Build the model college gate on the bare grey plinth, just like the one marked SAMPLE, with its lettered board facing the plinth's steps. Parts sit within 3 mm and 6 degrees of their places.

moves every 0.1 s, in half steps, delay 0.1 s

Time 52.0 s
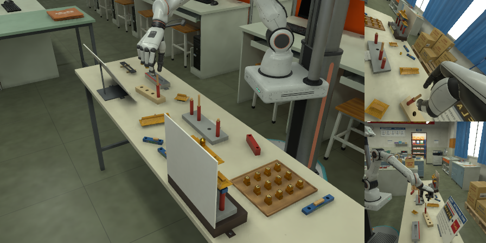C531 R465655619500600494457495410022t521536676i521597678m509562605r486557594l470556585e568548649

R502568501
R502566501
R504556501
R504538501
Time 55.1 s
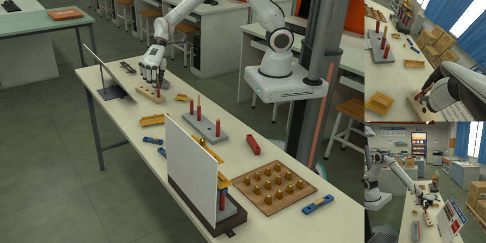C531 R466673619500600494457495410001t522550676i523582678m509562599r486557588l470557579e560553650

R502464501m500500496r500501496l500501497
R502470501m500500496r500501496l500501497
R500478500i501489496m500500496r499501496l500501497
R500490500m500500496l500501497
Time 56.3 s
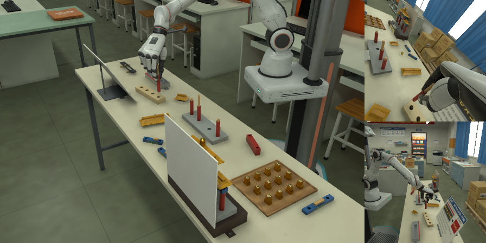C531 R468658612500600494457495410002t522550676i523582678m509565589r486561579l469559572e567548648

R536470404498500499500
R538476403
R543480407497500501500
R551482407
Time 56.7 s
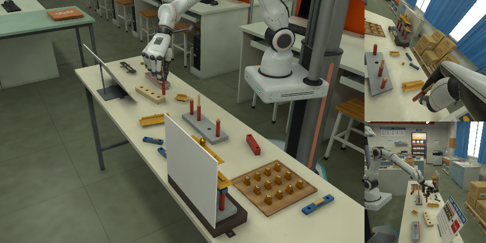C531 R475653591501600494457495410002t522550676i523582678m509565589r486561579l469559572e575544642

R558484412
R565484416
R570486422
R576490428
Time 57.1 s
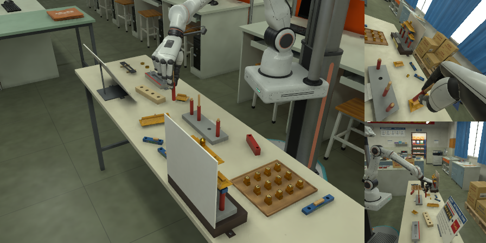C531 R490649570500600494457495410002t522550676i523582678m509565589r486561579l469559572e586540637

R583494433496500501500
R588496438
R590500445
R591506448
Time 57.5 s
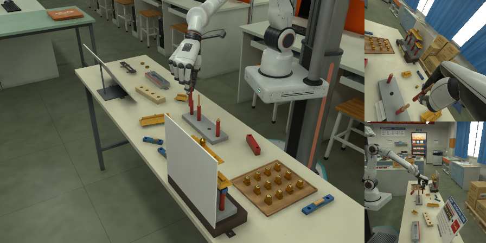C531 R507649557499600493457493410002t522550676i523582678m509565589r486561579l469559572e595538637

R588518451
R566538465
R537558483
R515564494
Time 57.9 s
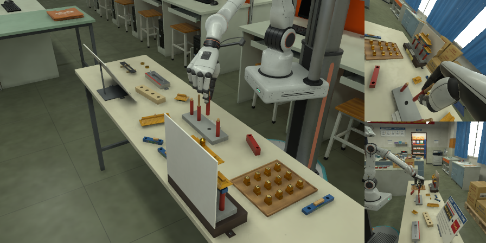C531 R523655547499600493457493410002t522550676i523582678m509565589r486561579l469559572e601537637

R502554501
R499540504
R501528504
hold
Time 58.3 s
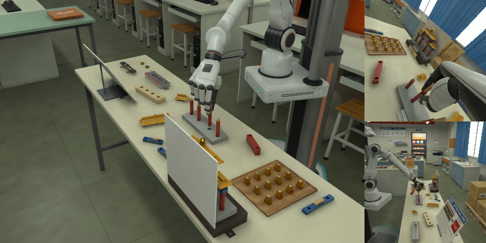C531 R524667547500600493457494410002t522550676i523582678m509565589r486561579l469559572e596538633

R499500502
R499498502
hold
hold
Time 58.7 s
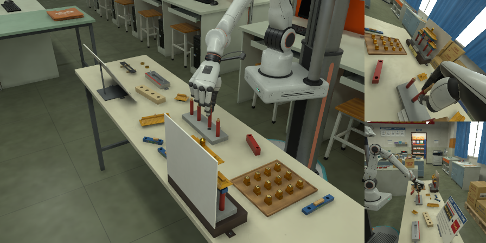C531 R524668547500600493457493410002t522550676i523582678m509565589r486561579l469559572e595538632

R499504502
R499510502
R499510502498500499500
R501506503
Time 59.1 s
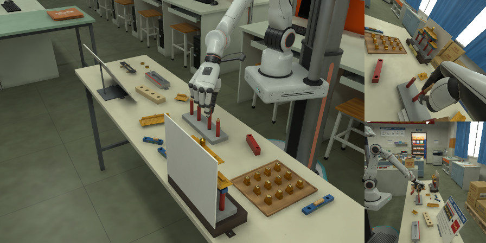C531 R524669547500600492457493410002t522550676i523582678m509565589r486561579l469559572e594539631

R501506503
R502506501
R502504501
R501502503
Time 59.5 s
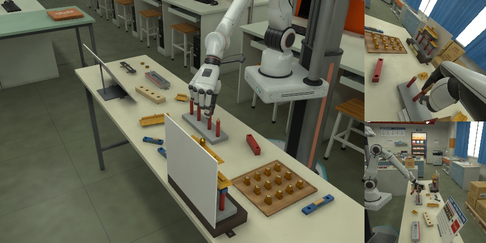C531 R524671547500600492457493410002t522550676i523582678m509565589r486561579l469559572e593539631

Rt500511497
hold
hold
hold
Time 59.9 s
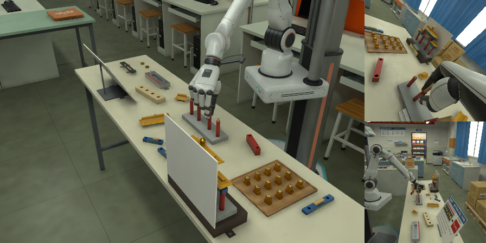C531 R524672547500600492457493410002t521550676i523582678m509565589r486561579l469559572e593539630

hold
R499498502
R499498504
hold
R501498503
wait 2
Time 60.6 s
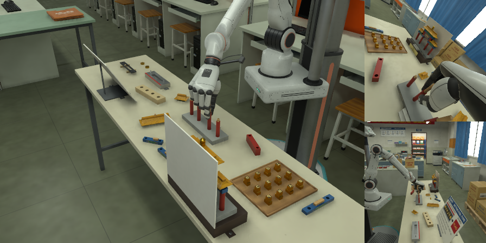C531 R524672547500600492457493410002t521550676i523582678m509565589r486561579l469559572e592539630

R501506503
R501512503
R501514503
R499510502
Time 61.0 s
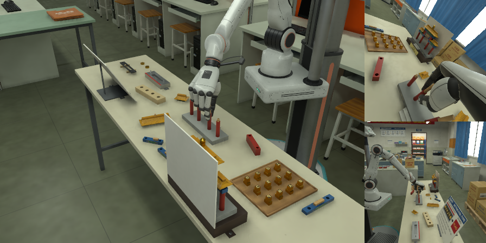C531 R524673547500600492457493410002t521550676i523582678m509565589r486561579l469559572e592540630

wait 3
Rt500506498i501495498
Rt500499500i500499500
Ri500501500
Rt500498500i500501500
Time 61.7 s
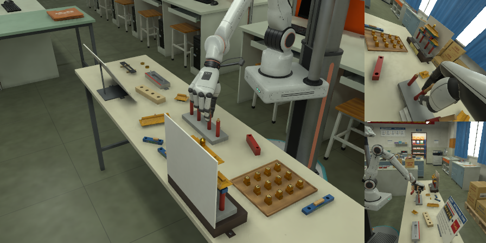C531 R524674547500600492457493410003t521549676i522583678m509565589r486561579l469559572e591540629

Rt500498500i500502500
Rt500497500i499503500
Rt501492500i499509500m500497504r500497504l500498505
Rt500490500i499512500m500499505r500496505
Rm500499510r500498508l501498508
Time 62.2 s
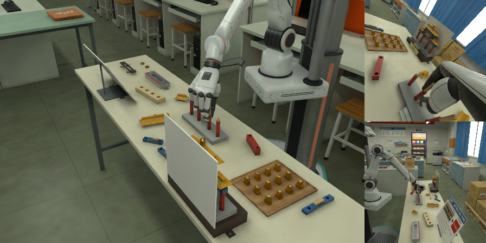C531 R524675547500600492457493410010t521544676i522587678m509563590r486560581l469558573e591540629

Rm499500507r500499505
Rl501499506
Rm500500503r500500503
R501488503m500500503r500500503
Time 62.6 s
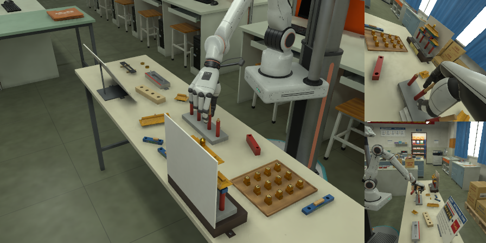C531 R524675547500600492457493410022t521536676i522597678m509562599r486557588l470556582e591540629

R501470503m500500503r500500503
R501450503m500500503r500500503l501500501
R501436503m500500503
R501434503m500500503
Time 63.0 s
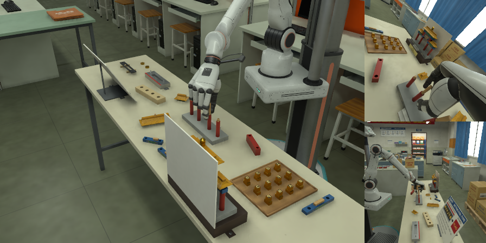C531 R524667547500600492457492410022t521536676i522597678m509562603r486557593l470556585e596538633

R501440503
R501456503
R500468500
R500480500
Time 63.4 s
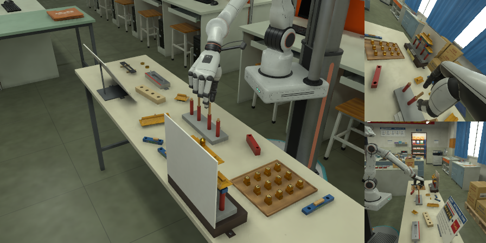C531 R524655547500600492457492410022t521536676i522597678m509562605r486557593l470556585e602537637

hold
hold
hold
hold
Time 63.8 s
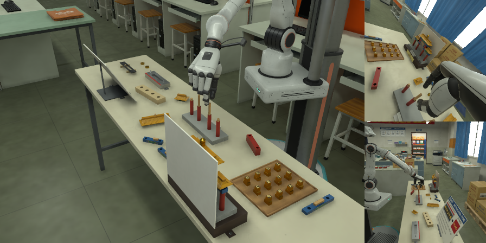C531 R524654547500600492457493410022t521536676i522597678m509562605r486557593l470556585e602537637

hold
Rt500495502i500507502m499500506
Rt500479503i502519503m498502527
Rt501467502i507537501m497531558
Rt501458497i507539497m498577561
Rt501469496i506524497m501572538
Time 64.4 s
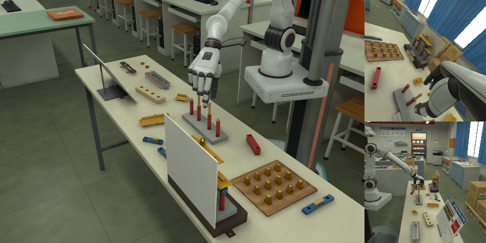C531 R524654547500600492457493410057t521515679i525620681m507567641r486557593l470556585e602537637

Ri506513497m503550509
Rm503520500
hold
Rm500503500
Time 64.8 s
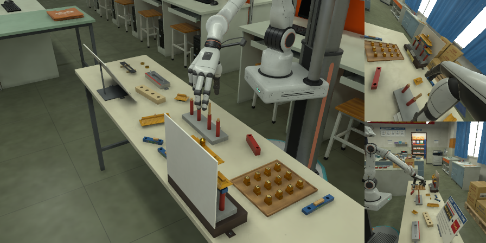C531 R524654547500600492457493410136t522484675i533648677m509646678r486557593l470556585e602537637

hold
R496490501t499511502i500492501m500495500
R484478499502498501500t499516502i500486501m500489500
R465478493t500514501i500487501m500489500
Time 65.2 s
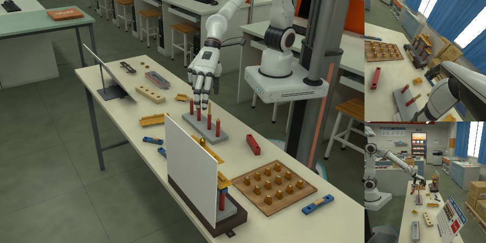C531 R523653547500600492457493410131t521491677i534642678m509645678r486557593l470556585e602537637

R440494484503498499500t500510500i500489500m500489500
R420510480503496499500t500509500i500489500m500489500
R410522479502496501500t500510500i500490500m500488500
R408528478503496503500t500510500i500489500m500488500
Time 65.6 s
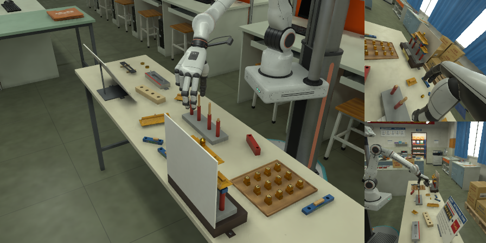C531 R508653543501600494460495409099t521506677i533626678m509629678r486557593l470556585e593539632

R409534476503496503500t500509500i500489500m500488500
R411538477501496503500t500508500i500489500m500488500
R412540480501496503500t500508500i500489500m500488500
R413542478501496503500t500508500i500488500m500487500
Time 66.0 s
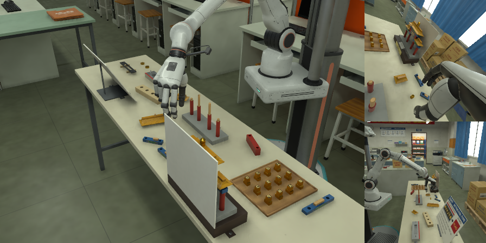C531 R486662537501600498464499407070t521519677i533610678m509611678r486557593l470556585e570551620

R419546478t500509500i500487500m500487500
R424550481499498504500t500510500i500488500m500487500
R435548485501496504500t500511500i500494500m500494500
R451546488t500506499m500499499
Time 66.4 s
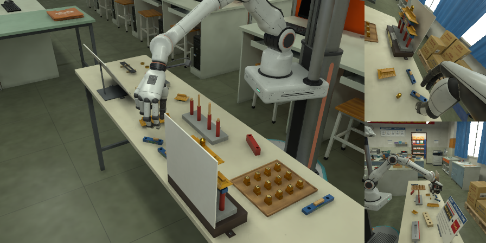C531 R470672533502600500466501406044t521530677i534595678m509596678r486557593l470556585e558562614

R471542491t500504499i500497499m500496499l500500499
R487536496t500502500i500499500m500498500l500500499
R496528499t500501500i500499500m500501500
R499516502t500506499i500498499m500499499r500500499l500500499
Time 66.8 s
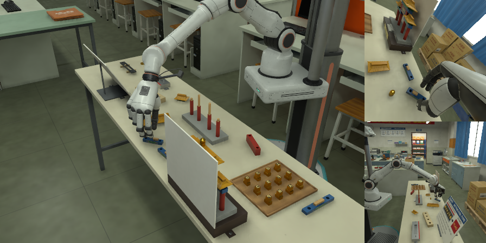C531 R464681531501600501467501406036t521536677i534593678m509594678r486557593l470556584e551572611

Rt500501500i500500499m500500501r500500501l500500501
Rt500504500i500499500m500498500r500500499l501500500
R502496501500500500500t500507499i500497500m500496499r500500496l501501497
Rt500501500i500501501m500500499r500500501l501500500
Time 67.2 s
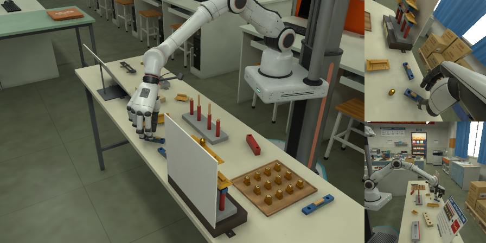C531 R464683531500600500467500406029t522541676i533591678m509592677r486557592l470556583e550572611

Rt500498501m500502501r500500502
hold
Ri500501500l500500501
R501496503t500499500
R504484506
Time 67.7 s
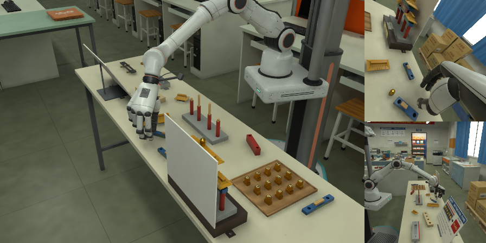C531 R464683531500600500467500406033t521539677i534594678m509594678r486557594l470555585e550572611

R510472514500504500500
R524476531500510500500
R532488544500514500500
R532502542500514500500
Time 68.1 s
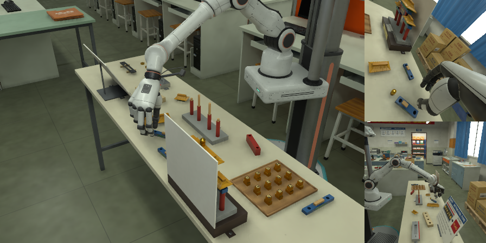C531 R467679534500600500463500407034t521539677i534594678m509594678r486557594l470556585e554567613

R524512531500512500500
R513518517
R506518508
hold
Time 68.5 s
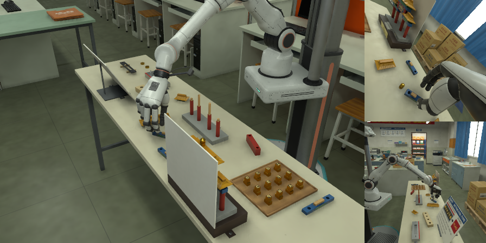C531 R472681541500600499455499411034t521539677i534594678m509594678r486557594l470556585e558562616

hold
R502496501
hold
hold
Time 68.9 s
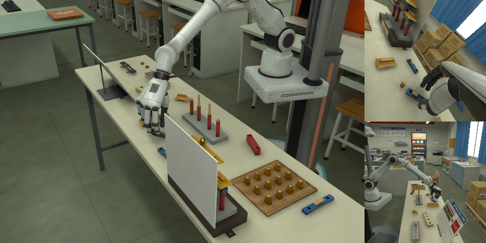C531 R472683541500600500455500411034t521539677i534594678m509594678r486557594l470556585e557562616

hold
R504508508
R505518510
R506524508
R503524505
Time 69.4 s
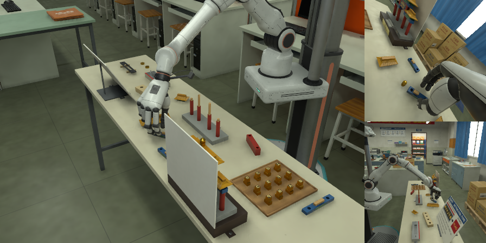C531 R472685542500600500455500410034t521539677i534594678m509594678r486557594l470556585e557563615

R501520503
R501514503
hold
hold
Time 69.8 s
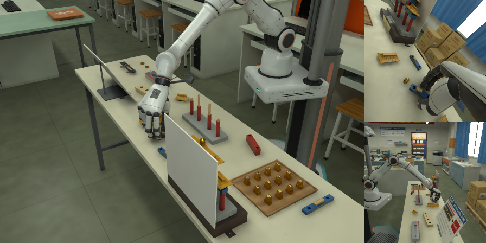C531 R472690542500600500455500411034t521538677i534594678m509594678r486557594l470556585e555564615

hold
Rt500506500i500494500m500494500
hold
Rt500506500i500494500m500494500
R502502501t500506500i500494500m500494500
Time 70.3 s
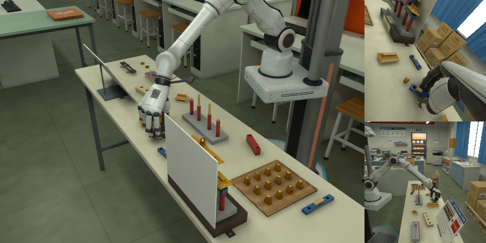C531 R473690542500600500455500411025t521542677i534588678m509589678r486557594l470556585e555564615

Rt500507500i500494500m500494500
Rt500508499i500494499m500494499
Rt500509499i500493500m500494500
Rt500508498i500497499m500498499
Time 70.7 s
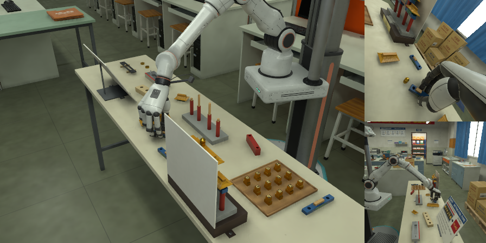C531 R473690542501600501455501411017t521544678i534582678m509583678r486557594l470556585e555564615

Rt501514496i499496498m500496498r500500497l500500497
Rt501519494i498494497m499494496r500500496l501500496
R502498501t502520494i498492497m499493496r500500496
R502488501r500500496l501501496
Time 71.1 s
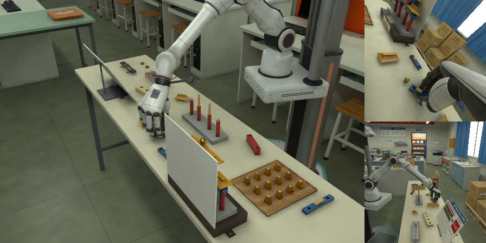C531 R473690542501600501455501410015t521546677i534582678m509582678r486557590l470556582e555565615

R502476501t502518495r500500496
R501466503r500501496l501501497
R501470503r500501496l500501497
R501478503
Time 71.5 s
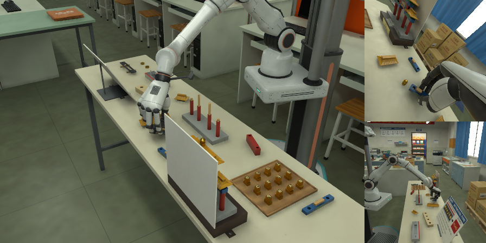C531 R473685542500600500455500410014t521546677i534582678m509583678r486558586l470557577e557563616

R502484501r499501496l500501497
hold
Rr499501497l500501497
hold
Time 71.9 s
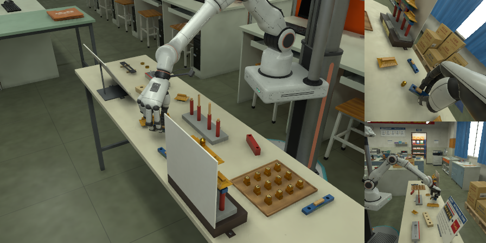C531 R473683542500600500455500410014t521546677i534582678m509583678r486559581l469558574e558561616

R501498503r500502498l500501499
R503488503
R510468503500502500500
R525448502500508500500
R548434501500514500500
